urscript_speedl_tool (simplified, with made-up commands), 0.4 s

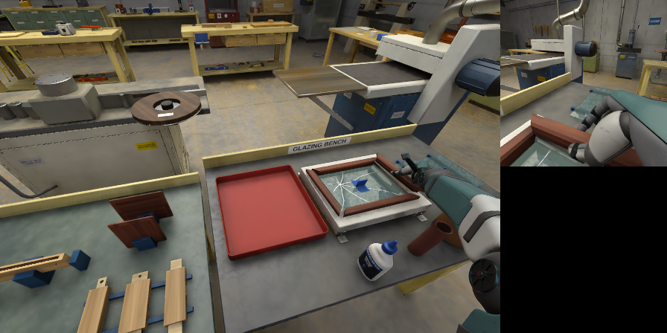R 560 522 536, -17 76 63, 92 -10 37, 10, tips 15 29 124, 16 62 125, 6 45 62. Base. Head 59 43. Camera 622, 0 68 73, 100 0 0

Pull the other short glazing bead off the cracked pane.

speedl(in_tool([-0.020, 0.030, 0.016, 0.07, 0.07, 0.32]), a=5)
rq_move(255)
set_thumb([0.000, 0.000, 0.000])
set_index([0.000, 0.000, 0.000])
set_middle([0.000, 0.000, 0.000])
set_base([0.000, 0.000, 0.000])
set_head([0.00, 0.00])
